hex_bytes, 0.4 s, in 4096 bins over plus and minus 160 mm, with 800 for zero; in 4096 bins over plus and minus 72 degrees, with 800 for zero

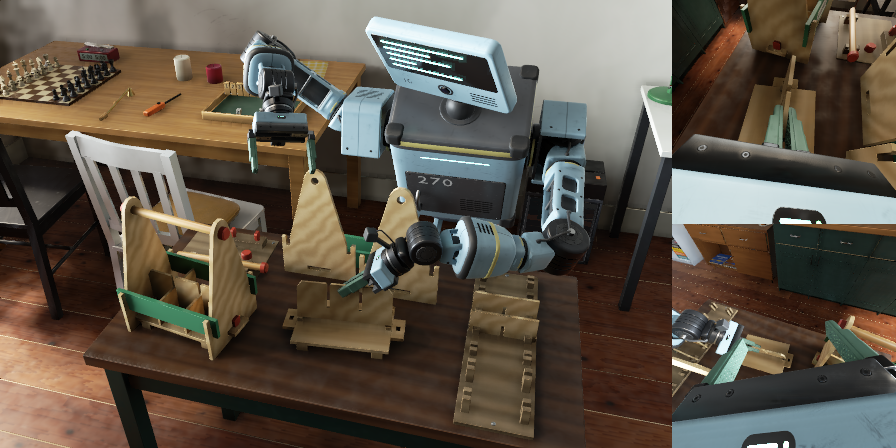R -124 634 1159, 11 53 -84, -96 -16 -22, 110. L -2 894 1070, -80 60 2, 17 19 97, 6. Base. Camera 1010, -1 56 83, 100 2 0

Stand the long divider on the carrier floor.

8008008008008008000007F082A808800800800FFF800800800
